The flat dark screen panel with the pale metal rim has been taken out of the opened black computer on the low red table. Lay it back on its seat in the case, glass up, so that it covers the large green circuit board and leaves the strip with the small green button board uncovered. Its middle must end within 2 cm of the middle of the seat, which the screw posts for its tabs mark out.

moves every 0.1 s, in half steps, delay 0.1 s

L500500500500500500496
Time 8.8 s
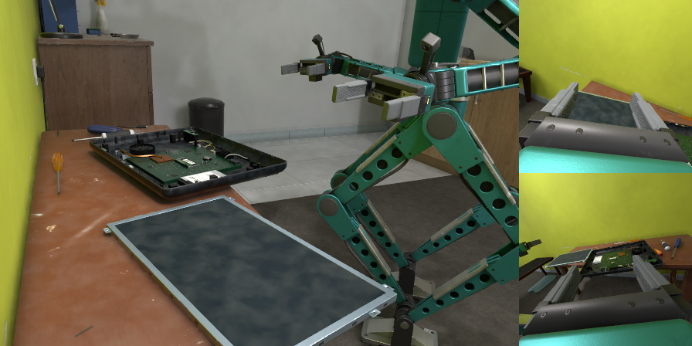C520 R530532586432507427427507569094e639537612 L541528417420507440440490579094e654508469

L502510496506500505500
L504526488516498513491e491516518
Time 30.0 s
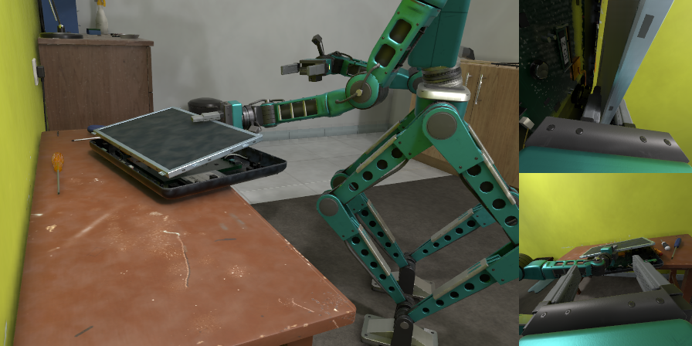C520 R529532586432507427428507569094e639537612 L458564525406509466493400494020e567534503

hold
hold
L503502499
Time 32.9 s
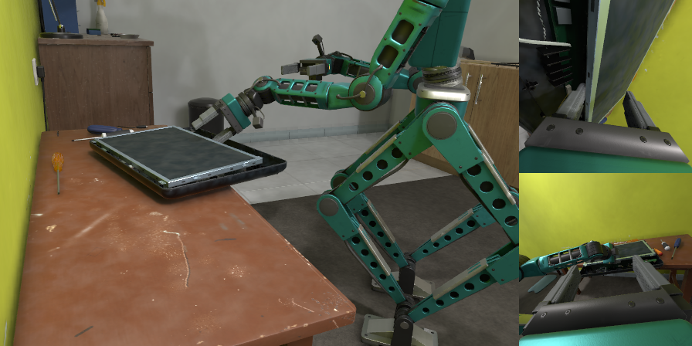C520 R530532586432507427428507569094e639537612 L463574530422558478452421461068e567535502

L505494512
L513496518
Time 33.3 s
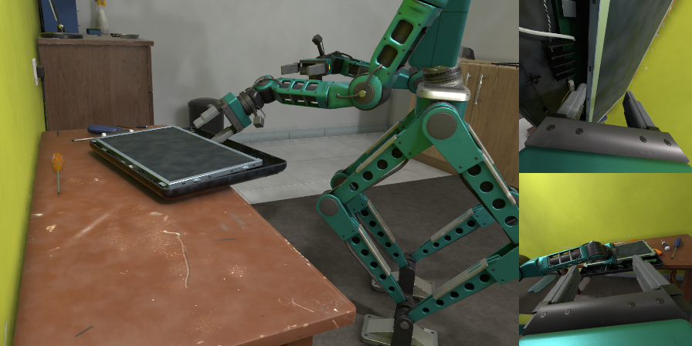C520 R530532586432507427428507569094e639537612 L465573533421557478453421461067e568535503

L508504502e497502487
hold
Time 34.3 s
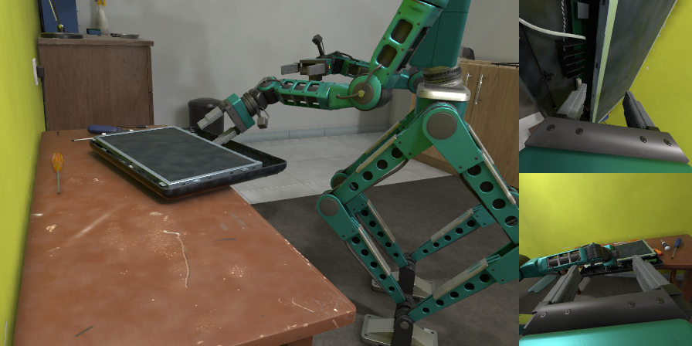C520 R530532586432507427428507569094e639537612 L466575534421557478453421461066e568535502

hold
L503498499
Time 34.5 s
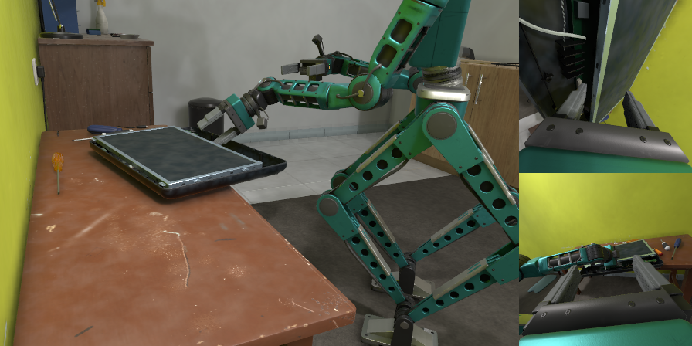C520 R530532586432507427428507569094e639537612 L466575534421557478453421461066e568535502

L510482494
L520468483
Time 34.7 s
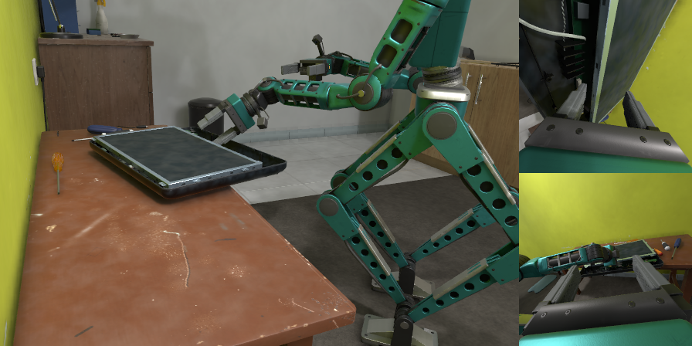C520 R530532586432507427428507569094e639537612 L467573534421558478453421461066e569535501

L537472458
L554484433
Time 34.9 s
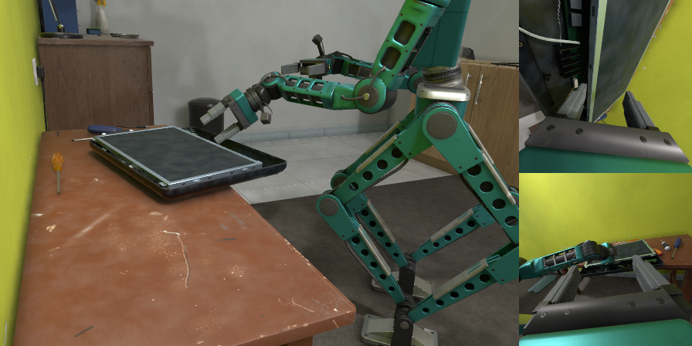C520 R530532586432507427427507569094e639537612 L471570529421558478453421460066e573538497

L563492420500500500500
L565496416
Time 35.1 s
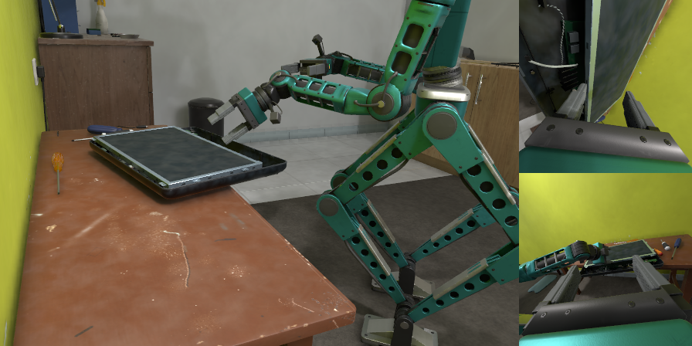C520 R530532586432507427427507568094e639537612 L478569521421558478453421460066e581540490

L565500416
L561502419
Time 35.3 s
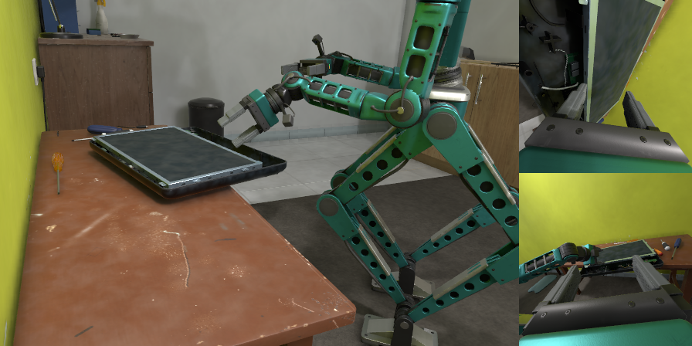C520 R530532586432507427427507568094e639537612 L485568511421558479453421460066e590541482

L548512432
L533520447
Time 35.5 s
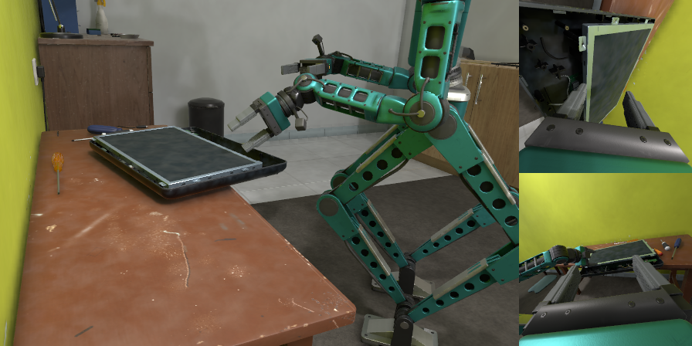C520 R530532586432507427427507568094e639537612 L490569505421558479453421461066e594541478

L521520463
L514516478
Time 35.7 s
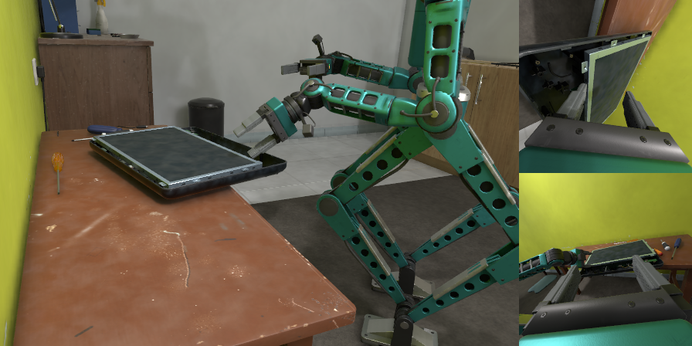C520 R530532586432507427427507569094e639537612 L494572499421558479453421460066e599540472

L508508484
L508502488
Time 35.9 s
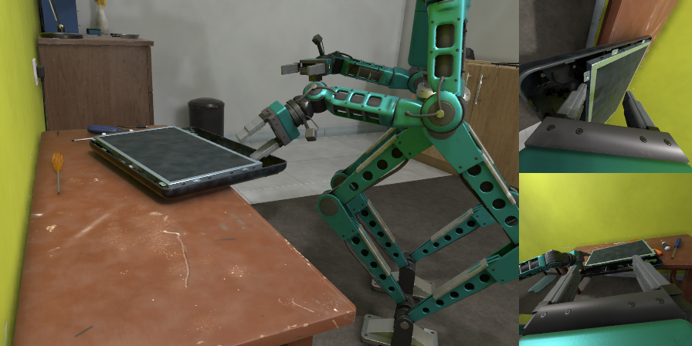C520 R530532586432507427427507569094e639537612 L495573498421558478453421460066e600540471

L506500492
L506502492
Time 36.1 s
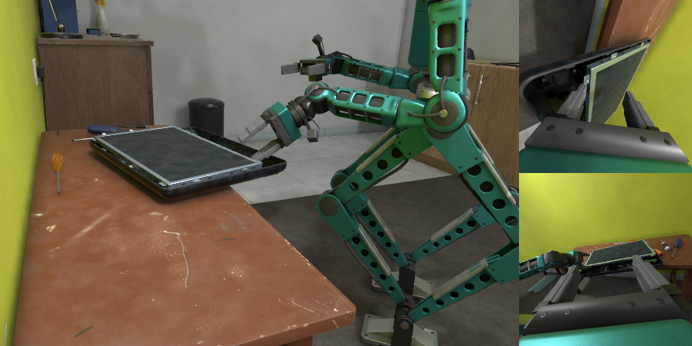C520 R530532586432507427428507569094e639537612 L495573497421557479453421460066e601540470

L506502492
hold
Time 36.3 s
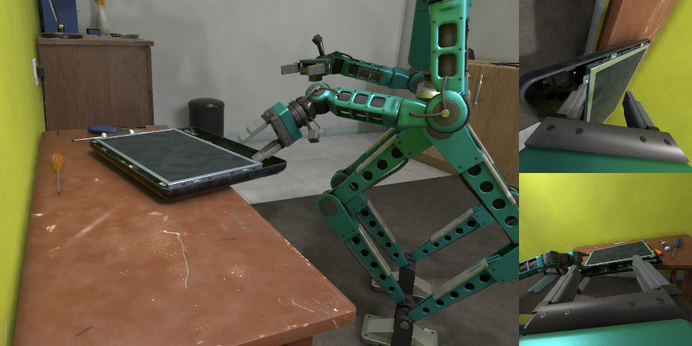C520 R530532586432507427428507569094e639537612 L496573496421557479454421460066e602540469

hold
L500484500499500497507
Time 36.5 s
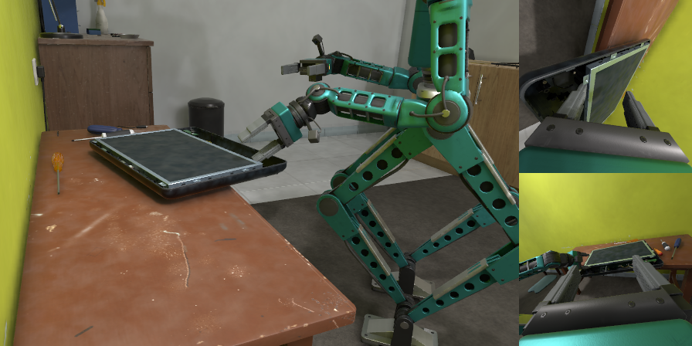C520 R530532586432507427428507569094e639537612 L496573496421557479454421460067e602540469

L500462504499500497517
L503440513498500499500
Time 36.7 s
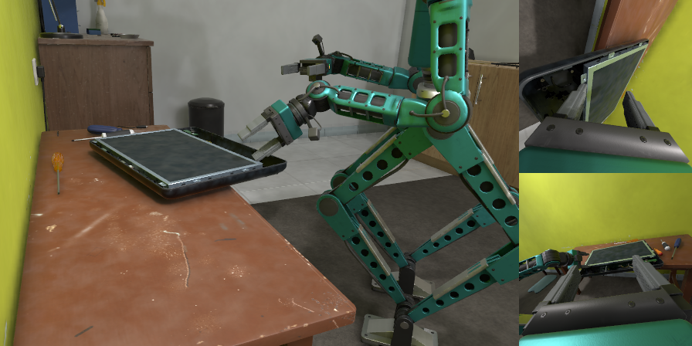C520 R530532586432507427428507569094e639537612 L496568496421558479453421460072e601540469

L509428518498500499519
L520422523
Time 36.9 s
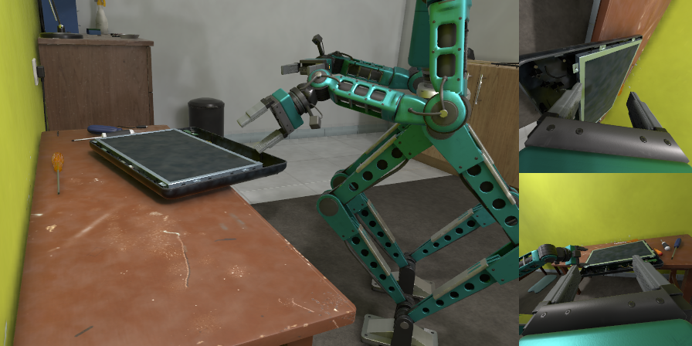C520 R530532586432507427428507569094e639537612 L497561498421558479453421461090e601540470

L526424524500500500504
L521440520
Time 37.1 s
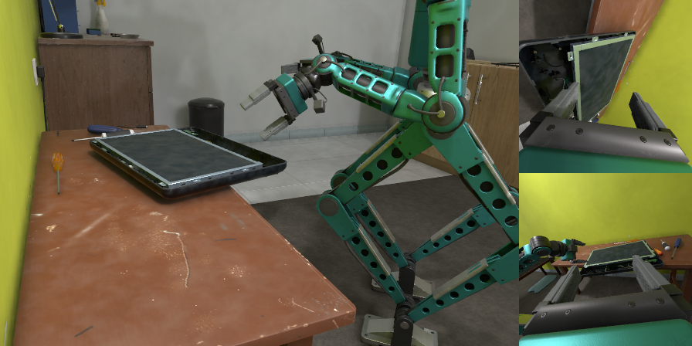C520 R530532586432507427427507569094e639537612 L500552501421558479453421461094e601540473

L512460511
L506480505
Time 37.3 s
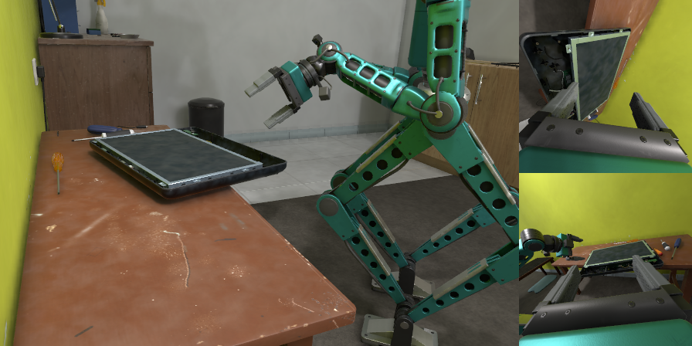C520 R530532586432507427428507569094e639537612 L501547502421558479453421460094e601541474

hold
hold
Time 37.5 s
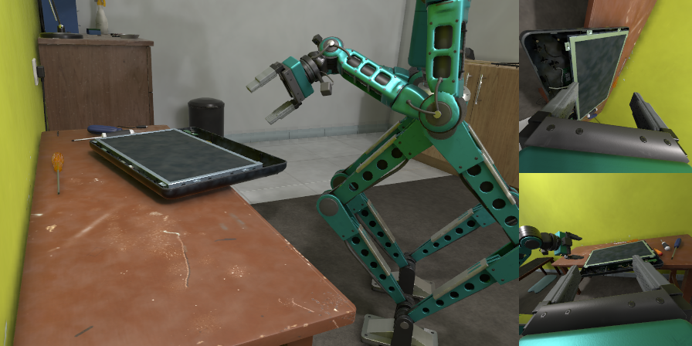C520 R530532586432507427428507569094e639537612 L502546503421558479453421461094e601541475

hold
hold
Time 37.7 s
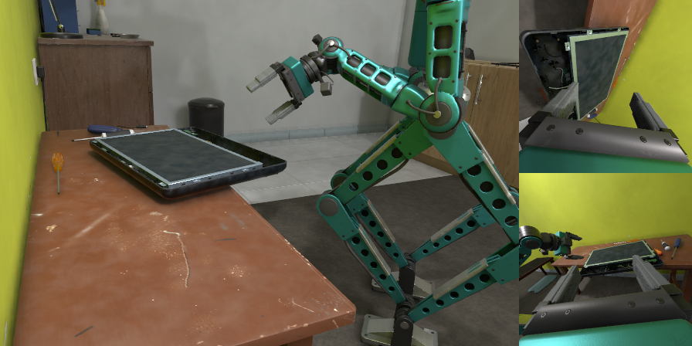C520 R530532586432507427428507569094e639537612 L502546503421558479453421461094e601541475

hold
hold
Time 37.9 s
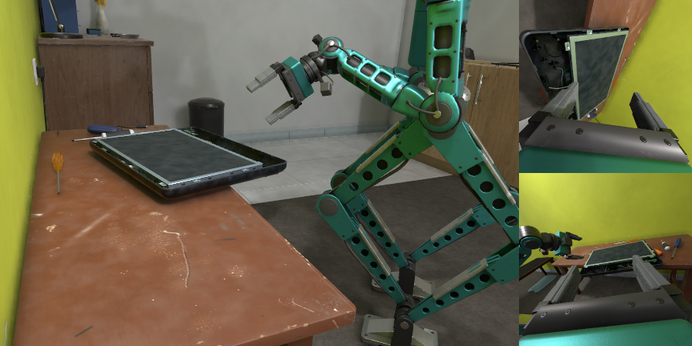C520 R530532586432507427428507569094e639537612 L502546503421558479453421461094e601541475

hold
hold
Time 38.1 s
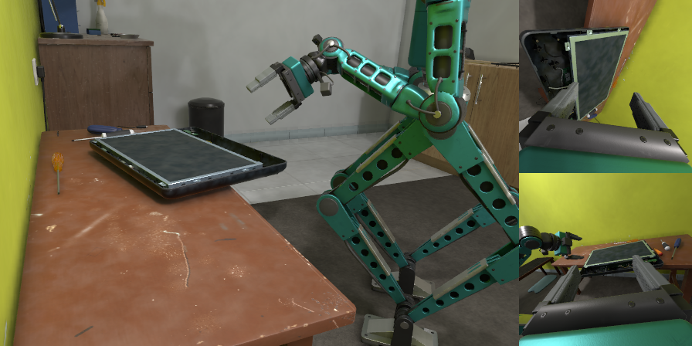C520 R530532586432507427428507569094e639537612 L502546503421558479453421461094e601541475

hold
hold
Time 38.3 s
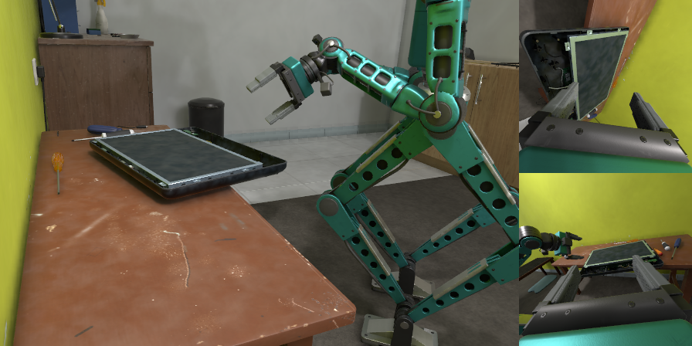C520 R530532586432507427428507569094e639537612 L502547503421558479453421461094e601541475

done
